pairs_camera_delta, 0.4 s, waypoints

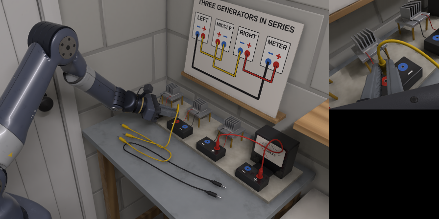R 36 12 1190, 91 22 35, 18 55 -81, 11. Camera 760, 0 -83 -56

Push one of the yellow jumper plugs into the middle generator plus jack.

position x=+0 y=+1 z=+6 rotation rx=+0.0 ry=-0.3 rz=+0.4 grip=-11
